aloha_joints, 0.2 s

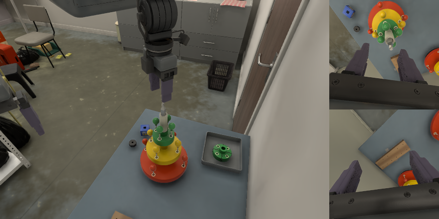R joints -28 129 11 126 -52 15 144, 376 -380 1149, 0 0 -100, 0 100 0, 94. L joints 106 5 -111 105 -67 10 93, 392 -22 1113, 1 0 -100, 99 -12 1, 57. Torso joints 575. Base. Camera 744 -276 1429, -59 45 -67, 61 79 -1
[1.855, 0.085, -1.939, 1.839, -1.168, 0.179, 1.623, 0.60, -0.491, 2.249, 0.186, 2.195, -0.906, 0.256, 2.520, 1.00, 0.575, 0.000, 0.000, 0.000]

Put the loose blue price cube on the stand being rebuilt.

[1.832, 0.090, -1.945, 1.963, -1.155, 0.111, 1.672, 0.60, -0.487, 2.250, 0.186, 2.195, -0.909, 0.259, 2.519, 1.00, 0.573, 0.000, 0.000, 0.000]
